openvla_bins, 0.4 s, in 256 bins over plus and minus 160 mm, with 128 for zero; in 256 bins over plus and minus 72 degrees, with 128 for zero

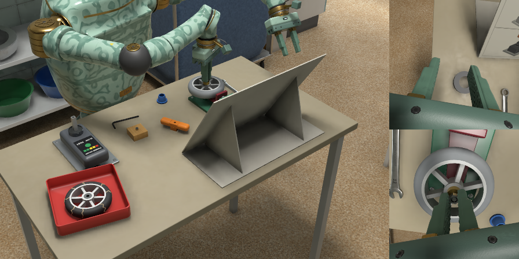R 40 -178 1727, 1 80 60, -49 52 -70, 12. L 329 -269 1739, 30 95 -1, -89 28 -35, 41. Camera 1799, -1 -80 -60

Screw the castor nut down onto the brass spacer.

128 128 128 128 196 179 0 128 128 128 128 128 128 94
